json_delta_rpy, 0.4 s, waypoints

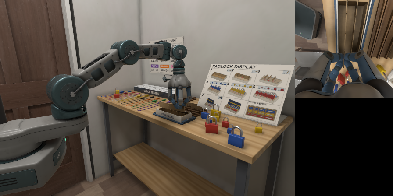R 704 170 899, -1 -9 -100, 95 -33 2, 2, tips 0 -10 156, 12 0 156, 0 11 156, -11 0 156. Base. Camera 338 -570 1146, 25 94 -24, 96 -27 -4

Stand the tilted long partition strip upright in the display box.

{"arm": {"position": {"x": 0.2, "y": 0.3, "z": -6.1}, "rotation": {"roll": -0.5, "pitch": 0.1, "yaw": 0.0}, "grip": 0.00, "thumb": {"thumb_x": 0.0, "thumb_y": 12.0, "thumb_z": -6.8}, "index": {"index_x": -19.9, "index_y": -1.0, "index_z": -12.8}, "middle": {"middle_x": 0.0, "middle_y": -17.5, "middle_z": -10.8}, "ring": {"ring_x": 20.0, "ring_y": -1.0, "ring_z": -12.0}}}
